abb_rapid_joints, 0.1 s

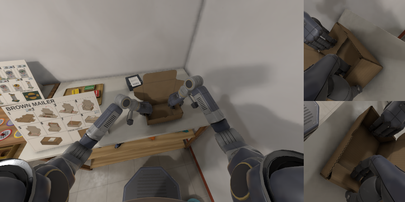R joints 35 47 -54 84 50 -95 -73, 522 -186 63, 25 -34 -91, -5 93 -37, 30, tips 15 24 124, 21 70 125, 4 70 125, -12 70 122, -27 72 109. L joints 33 36 -65 91 53 -70 -53, 482 23 28, 24 2 -97, -9 100 -1, 3, tips 16 -34 124, 22 -52 126, 4 -52 124, -12 -50 121, -27 -50 108. Torso joints 566. Base. Camera 110 -3 622, 64 -2 -77, -3 -100 0
T_ROB_R: MoveAbsJ [34.7,47.1,-53.6,84.3,50.1,-95.3,-72.5], vmax, fine, tool0;
T_ROB_R: g_MoveTo 30.5;
T_ROB_R: Set_thumb [15.2,24.5,124.1];
T_ROB_R: Set_index [21.0,69.8,125.4];
T_ROB_R: Set_middle [4.2,70.1,125.3];
T_ROB_R: Set_ring [-12.1,69.6,121.7];
T_ROB_R: Set_little [-27.4,72.2,109.0];
T_ROB_L: MoveAbsJ [32.7,36.2,-65.3,91.0,53.1,-70.4,-52.5], vmax, fine, tool0;
T_ROB_L: g_MoveTo 2.9;
T_ROB_L: Set_thumb [16.1,-34.2,124.1];
T_ROB_L: Set_index [21.8,-52.3,125.7];
T_ROB_L: Set_middle [4.1,-51.8,124.4];
T_ROB_L: Set_ring [-12.1,-50.0,121.1];
T_ROB_L: Set_little [-27.1,-50.4,108.2];
Set_torso [565.9];
Set_base [0.0,0.0,0.0];

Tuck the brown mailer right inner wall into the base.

T_ROB_R: MoveAbsJ [35.1,46.6,-53.1,83.7,51.0,-94.8,-73.6], vmax, fine, tool0;
T_ROB_R: g_MoveTo 14.8;
T_ROB_R: Set_thumb [15.6,29.4,123.3];
T_ROB_R: Set_index [21.0,69.5,125.4];
T_ROB_R: Set_middle [4.2,68.8,125.1];
T_ROB_R: Set_ring [-12.0,69.7,121.7];
T_ROB_R: Set_little [-27.4,72.2,108.9];
T_ROB_L: MoveAbsJ [32.6,36.2,-65.3,90.8,53.2,-70.3,-52.6], vmax, fine, tool0;
T_ROB_L: g_MoveTo 0.0;
T_ROB_L: Set_thumb [17.7,-76.4,101.3];
T_ROB_L: Set_index [17.7,-25.4,110.8];
T_ROB_L: Set_middle [4.7,-44.9,120.6];
T_ROB_L: Set_ring [-11.2,-44.1,118.2];
T_ROB_L: Set_little [-26.4,-50.7,108.5];
